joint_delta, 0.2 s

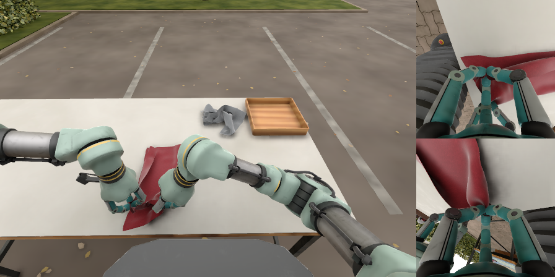R joints 52 7 -66 113 94 -109 -80, 366 128 874, -1 47 -88, -91 -37 -19, 2, tips 0 -10 144, 6 4 143, -8 5 144. L joints 92 51 -110 130 -127 90 79, 368 224 869, -1 0 -100, 91 42 -1, 2, tips 0 10 144, 7 -4 144, -9 -3 144. Torso joints 361. Base. Head 0 45. Camera 107 2 1398, 71 0 -71, 0 -100 0

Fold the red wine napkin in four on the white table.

R506479503461491506481498t500508496i489494494m513492492 L505514497472513493460498t500491496i488507492m513506493 B491491500 E500500
